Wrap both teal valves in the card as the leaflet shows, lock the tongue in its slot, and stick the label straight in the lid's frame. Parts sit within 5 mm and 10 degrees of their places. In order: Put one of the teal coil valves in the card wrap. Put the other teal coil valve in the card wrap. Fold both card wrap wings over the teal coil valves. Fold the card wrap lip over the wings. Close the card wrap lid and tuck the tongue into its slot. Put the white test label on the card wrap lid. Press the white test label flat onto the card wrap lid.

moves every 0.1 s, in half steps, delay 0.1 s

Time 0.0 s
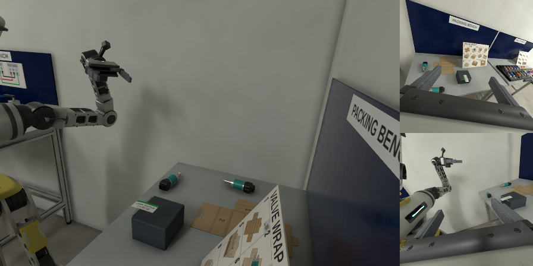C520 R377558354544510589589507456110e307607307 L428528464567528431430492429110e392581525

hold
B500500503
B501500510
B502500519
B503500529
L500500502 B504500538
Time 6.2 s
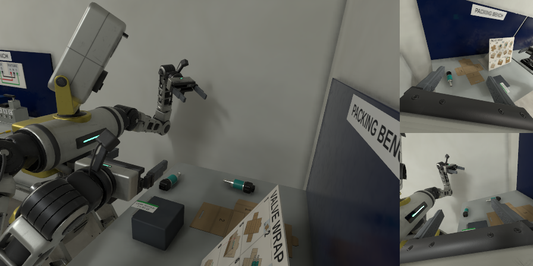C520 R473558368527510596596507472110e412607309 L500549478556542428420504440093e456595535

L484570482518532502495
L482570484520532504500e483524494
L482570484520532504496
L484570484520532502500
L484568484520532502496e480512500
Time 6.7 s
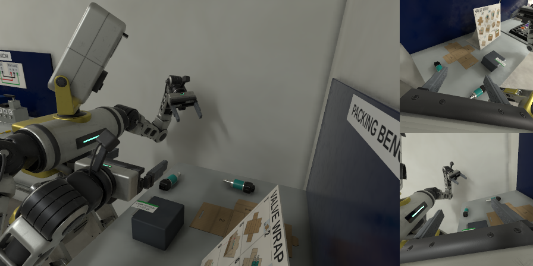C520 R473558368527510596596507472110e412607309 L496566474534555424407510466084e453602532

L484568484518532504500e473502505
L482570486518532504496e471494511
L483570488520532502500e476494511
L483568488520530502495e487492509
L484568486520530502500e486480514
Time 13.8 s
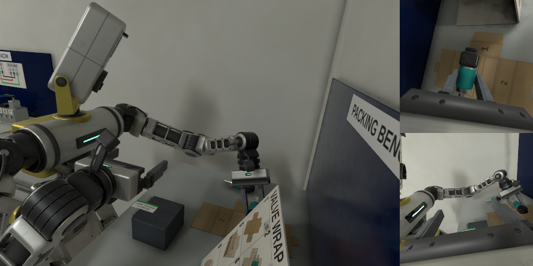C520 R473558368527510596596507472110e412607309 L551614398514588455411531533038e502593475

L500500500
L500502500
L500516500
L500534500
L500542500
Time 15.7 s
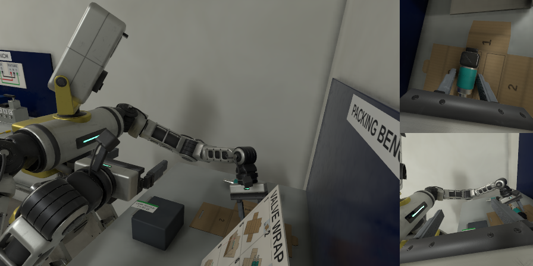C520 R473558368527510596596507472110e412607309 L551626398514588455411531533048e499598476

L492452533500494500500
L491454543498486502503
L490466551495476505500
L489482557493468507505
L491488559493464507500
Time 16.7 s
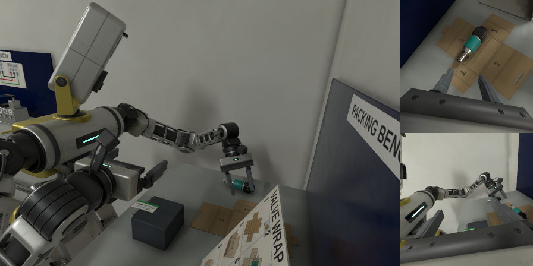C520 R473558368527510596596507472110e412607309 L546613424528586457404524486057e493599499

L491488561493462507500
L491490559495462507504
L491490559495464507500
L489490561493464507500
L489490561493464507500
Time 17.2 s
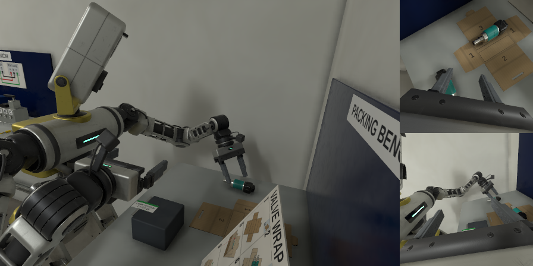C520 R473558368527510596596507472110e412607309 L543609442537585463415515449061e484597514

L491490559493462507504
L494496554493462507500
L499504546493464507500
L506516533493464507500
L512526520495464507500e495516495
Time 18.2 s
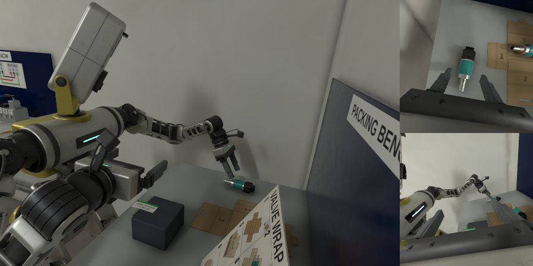C520 R473558368527510596596507472110e412607309 L545615458545586478457500410065e478599520

L500500498
L502502498
L510518497
L517534492500502500494
L521542490
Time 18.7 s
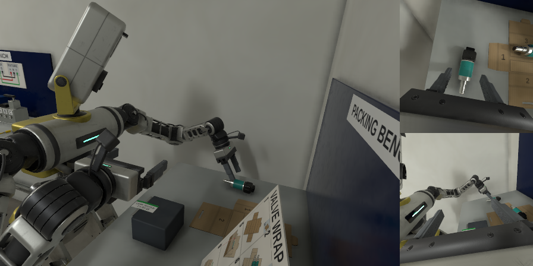C520 R473558368527510596596507472110e412607309 L546618458545587478456500410063e478599519

L521542490500500500497
L519536490
L515528492
L508516497
hold
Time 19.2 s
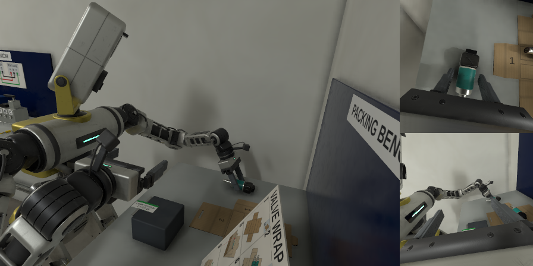C520 R473558368527510596596507472110e412607309 L551627455545587478456500410056e478603515

L500500500
L500500500500500500469
hold
hold
hold
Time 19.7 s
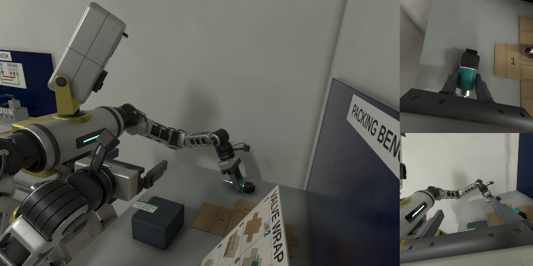C520 R473558368527510596596507472110e412607309 L551628455545587478456500410037e478604515

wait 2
L500480500
L500458498
L499444490500502500500
L496446481500506500500
L495460473500518500500
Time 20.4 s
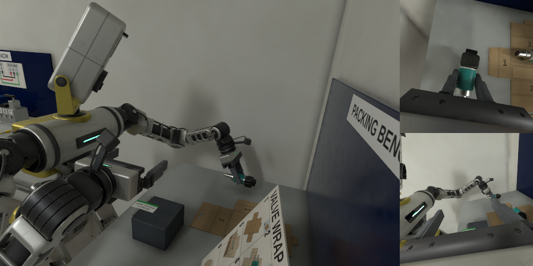C520 R473558368527510596596507472110e412607309 L551619454544587478455500411037e481601514

L494478467500530500500
L493490461500534500500
L491494457498536500500
L489496454498536500500
L488498452500536500500
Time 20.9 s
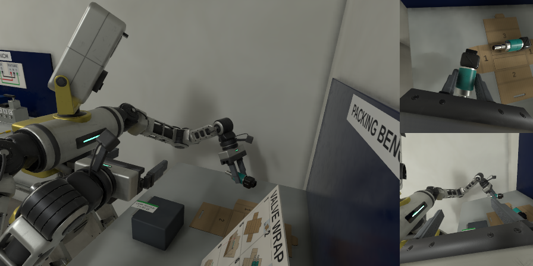C520 R473558368527510596596507472110e412607309 L549614444536587466431500427037e485600510

L488498452500536498500
L490498452498536498500
L489498454498534500500e516506468
L489500454500534500500
L489498454500536500500
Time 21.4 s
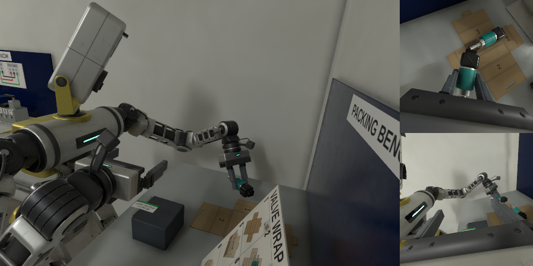C520 R473558368527510596596507472110e412607309 L546614430521587455409500458037e491601501

L487498454500536500500
L487498454500536500500
L487498454500536500500
L487498456500536500500
L489498456498534500500
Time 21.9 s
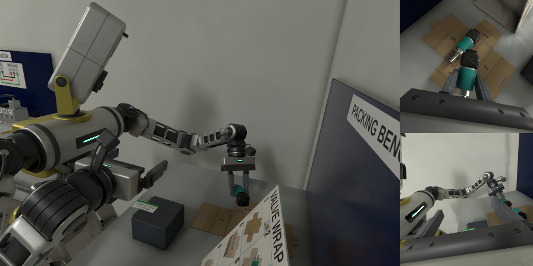C520 R473558368527510596596507472110e412607309 L542614417504587451400500491037e496599491

L489498456498534500500
L487498456500536500500
L487498456500536500500
L489498458500534500500
L490498465500528500500
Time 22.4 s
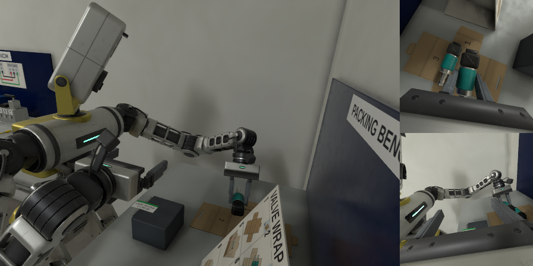C520 R473558368527510596596507472110e412607309 L539614406489587451402500522037e499596482

L493498473500522500500
hold
L498500496
L500500500
L500498500500502500500
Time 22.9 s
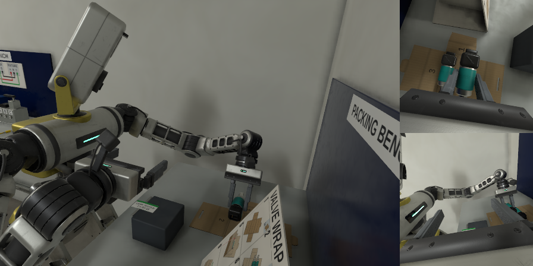C520 R473558368527510596596507472110e412607309 L538614401483587453406500534037e501594475

hold
hold
L498516502
L498534502
L500542500
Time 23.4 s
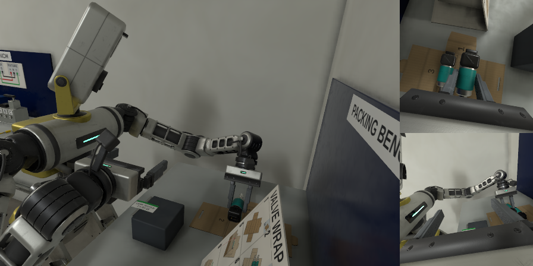C520 R473558368527510596596507472110e412607309 L538618401482587453406500535037e500595476

L500540500
L500532500
L500522502e492516499
L500516500
L498516498500500500510
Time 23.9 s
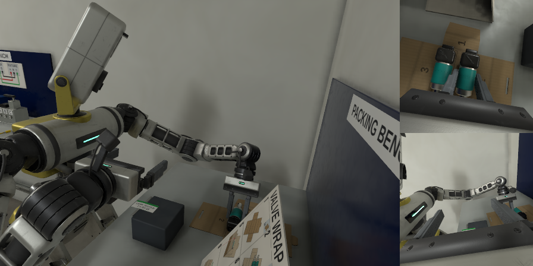C520 R473558368527510596596507472110e412607309 L538625402482587453406500535037e499599476

L500508500500500500506
hold
hold
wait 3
L505482511
L508462521
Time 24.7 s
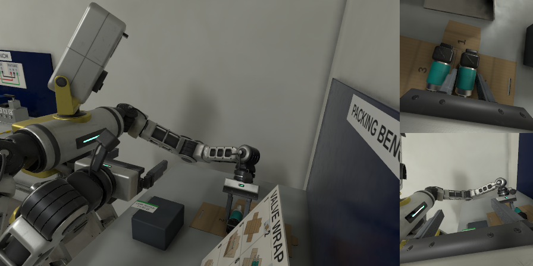C520 R473558368527510596596507472110e412607309 L538627401482587453406500535043e498600476

L511450525
L515450526500500500540
L524466515500500500540
L530484500500500500540
L529498489500500500533
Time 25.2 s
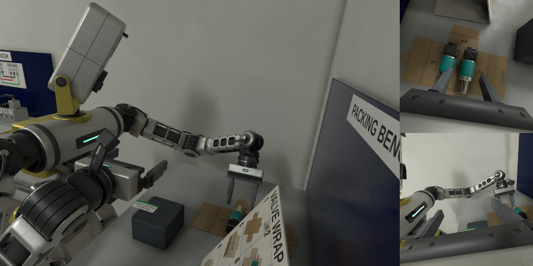C520 R473558368527510596596507472110e412607309 L542616407483587453406500535077e501594478

L524506487
L512518485
L502528484
L494538481
L490540479500500500493
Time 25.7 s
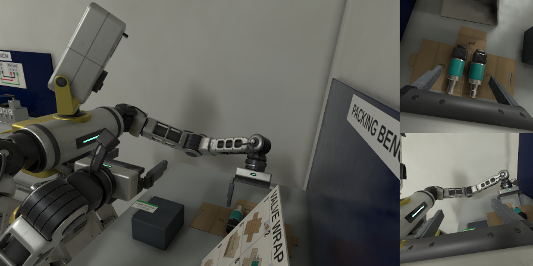C520 R473558368527510596596507472110e412607309 L547619404482587453406500535110e502592472

L492536481
L496526485500500500491
L497512494
L496504500500500500496
hold
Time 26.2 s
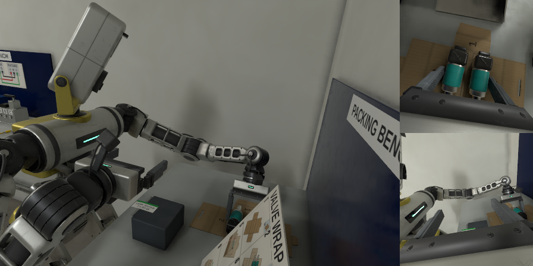C520 R473558368527510596596507472110e412607309 L545627399482587453406500535098e501595470

L498500502
L498500500500500500496
L498500500
hold
hold
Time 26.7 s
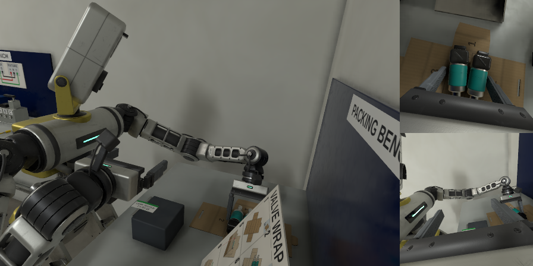C520 R473558368527510596596507472110e412607309 L544627399482587453406500535091e501596471

L503484510
L506466521500500500496
L502448532
L491442541500500500479
L464462552502500498500e490512551
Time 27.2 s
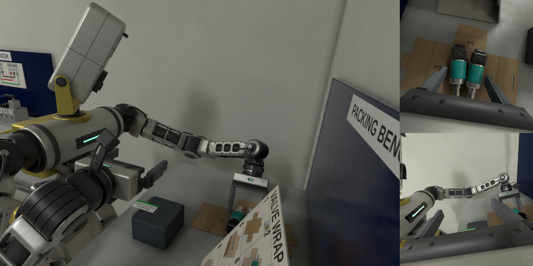C520 R473558368527510596596507472110e412607309 L545618405483587453406500535072e502593476

L435490555504500498485
L428510550504500498500
L437522541504500500500
L461540524
L485554508
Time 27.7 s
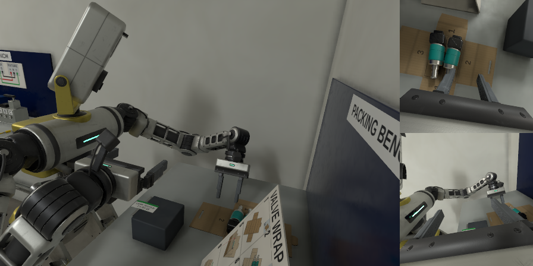C520 R473558368527510596596507472110e412607309 L530617417485588456406501535051e496599491

L498550502
L500536500
L500526500
L500520500
L500512500
